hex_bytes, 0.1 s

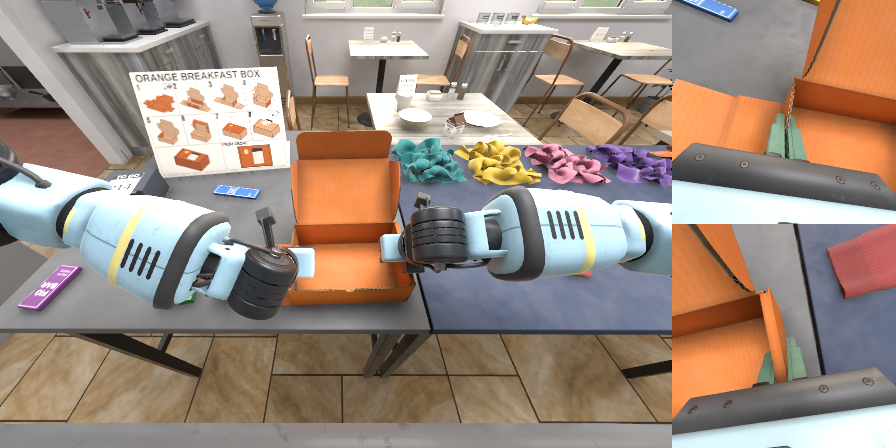R 138 429 293, -2 89 46, 100 0 3, 9. L -94 412 291, 1 69 72, 100 0 -1, 2. Base. Head 0 48. Camera 455, 0 74 67, 100 0 0

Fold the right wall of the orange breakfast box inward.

7E97FF831800800800ED0800800800800800800FFF800800800800800
